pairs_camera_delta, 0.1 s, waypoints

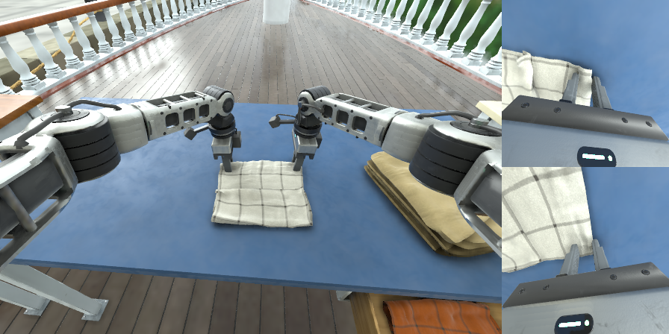R 138 -10 651, -5 69 72, 4 -72 69, 25. L -67 -8 650, 5 70 72, 4 -72 69, 25. Base. Head 2 45. Camera 1268, 0 -71 -71

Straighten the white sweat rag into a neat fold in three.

R: position x=+0 y=+1 z=+2 rotation rx=+0.4 ry=+0.2 rz=+0.0 grip=-5 | L: position x=+0 y=+2 z=+2 rotation rx=+0.2 ry=+0.1 rz=-0.2 grip=-5 | base forward=+0 left=+0 turn_left=+0.0 | head pan=-0.3 tilt=+0.1
